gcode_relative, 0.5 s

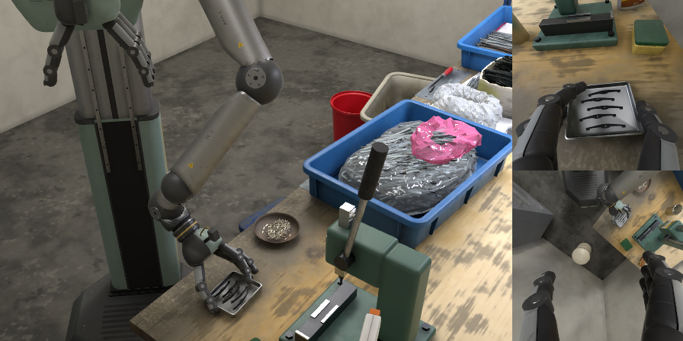R 551 102 597, 0 0 -100, 0 100 0, 126, tips 0 -75 145, 23 74 147, 0 74 147, -23 74 147. L 458 287 27, 51 59 -63, 67 -73 -14, 113, tips 0 69 146, 23 -25 152, 0 -62 147, -23 -53 152. Camera 1401 271 987, -82 6 -57, 9 100 -2

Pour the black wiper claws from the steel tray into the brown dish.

T1 G91 G1 X0.4 Y0.1 Z-0.2
T2 G91 G1 X-8.1 Y7.6 Z18.4 A-1.4 B0.9 C0.4 S92.5
T2 M100 (thumb) 0.0 -11.5 0.9
T2 M100 (index) 0.0 10.9 -3.6
